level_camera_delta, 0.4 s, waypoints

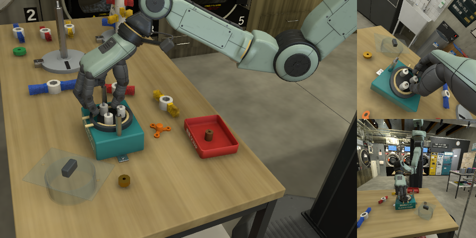R -141 479 690, -4 100 -2, -88 -4 -47, 32, tips 19 31 149, 31 81 150, 9 82 150, -13 48 79. Camera 567, 5 59 80, 100 -8 0

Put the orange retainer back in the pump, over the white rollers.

R509448500500510500501t500500500i500500500m500500500r500500501
